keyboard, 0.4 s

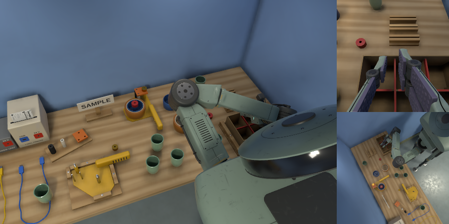R 363 912 784, -25 69 68, 94 0 35, 20. Base. Camera 1031, 2 76 65, 100 -3 0

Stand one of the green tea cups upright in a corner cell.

> a39 r5 s32 k13 l5
